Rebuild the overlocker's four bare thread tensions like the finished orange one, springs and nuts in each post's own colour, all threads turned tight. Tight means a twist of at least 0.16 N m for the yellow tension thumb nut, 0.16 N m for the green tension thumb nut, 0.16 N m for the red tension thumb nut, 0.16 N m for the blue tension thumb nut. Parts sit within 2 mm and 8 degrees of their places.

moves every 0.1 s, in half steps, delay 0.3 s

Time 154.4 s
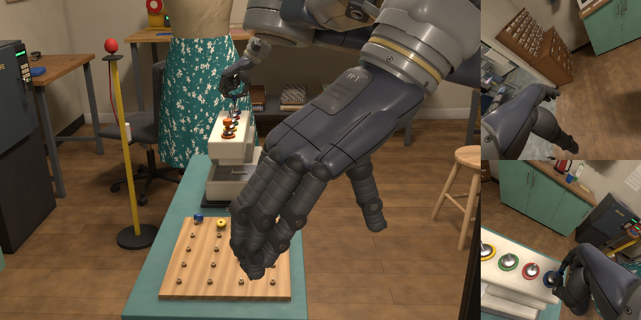C523 R491602619498599487402500519003t519533607i518557609m507545562r490543556l478542551e581541579 L512550334500600500595500531096t515512623i521394624m504394625r487393622l472396602e513512407

R503508497
R503508497e498500499
R501510498e492498500
R501510498e495506497
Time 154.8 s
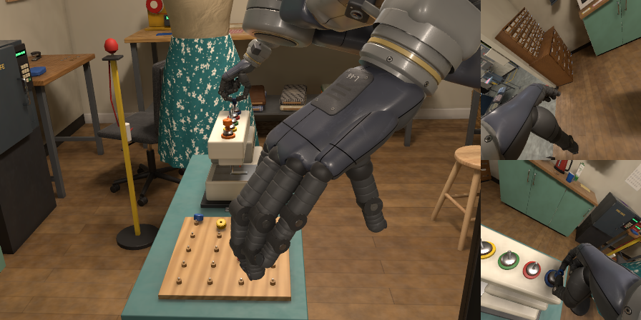C523 R490605619498599487402500519003t519533607i518557609m507545562r490543556l478542551e580543579 L512550334500600500595500531096t515512623i521394624m504394625r487393622l472396602e513512407

R503508497e498508499
hold
hold
Rt499505497
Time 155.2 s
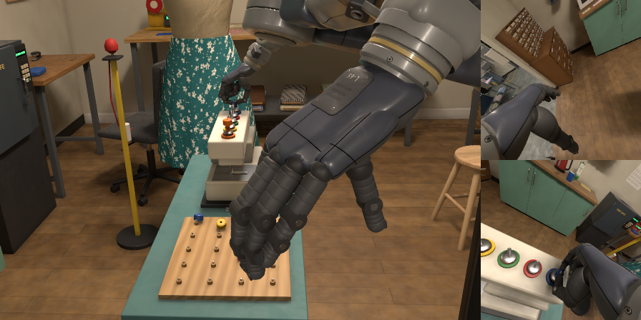C523 R490607619498599487402500519003t519533607i518557609m507545562r490543556l478542551e580543579 L512550334500600500595500531096t515512623i521394624m504394625r487393622l472396602e513512407

hold
Rt499503498i501494496
R501496498t500501500i500499500
R501494498t501499500i500501500
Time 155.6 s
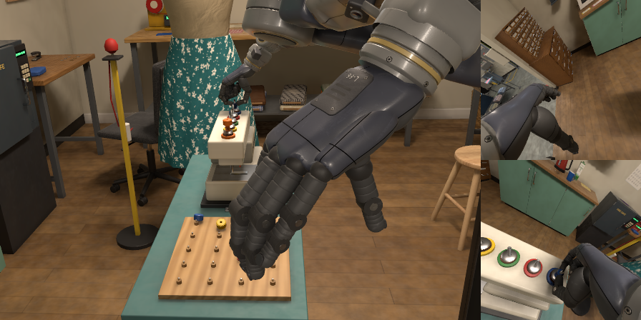C523 R491608619498599487402500519003t518533607i518557609m507545562r490543556l478542551e580543579 L512550334500600500595500531096t515512623i521394624m504394625r487393622l472396602e513512407

Rt501497500i500502500
R502494500t501496500i500503499
R502490500t499494500i499508499m500500502r500499501l500499501
R501482498t499492501i499511499m500499506r500499502
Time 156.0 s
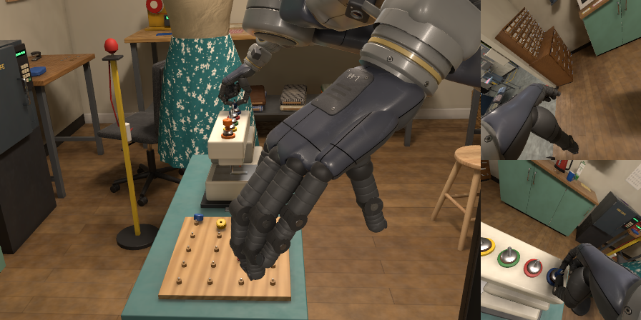C523 R491607619498599487402500519005t519532607i518559609m507545562r490543556l478542551e580543579 L512550334500600500595500531096t515512623i521394624m504394625r487393622l472396602e513512407

R503472497t498495500i499508499r500498506l501498505
R504460491m499500506r500499504l501499504
R502450477m499500506r500499506l501499506
R503452454r500499505e530464503
